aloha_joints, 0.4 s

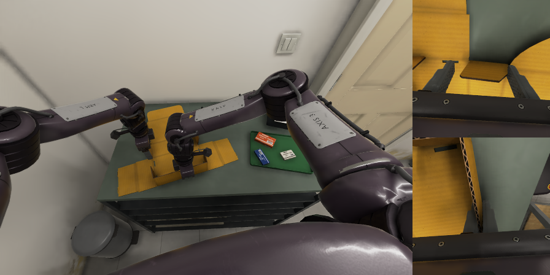R joints 85 13 -115 87 -64 -2 75, 441 -29 24, -2 0 -100, -100 1 2, 4. L joints 90 10 -123 57 -60 16 53, 599 115 49, 3 0 -100, 100 2 3, 82. Torso joints 826. Base. Head -16 52. Camera 126 -20 670, 59 -17 -79, -27 -96 0
[1.573, 0.169, -2.154, 0.992, -1.050, 0.282, 0.926, 0.74, 1.492, 0.222, -2.005, 1.520, -1.119, -0.042, 1.315, 0.04, 0.826, 0.000, 0.000, 0.000, -0.278, 0.909]

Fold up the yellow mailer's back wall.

[1.630, 0.248, -2.109, 1.170, -1.101, 0.243, 0.981, 0.72, 1.478, 0.214, -2.013, 1.499, -1.109, -0.058, 1.326, 0.00, 0.825, 0.000, 0.000, 0.001, -0.277, 0.909]
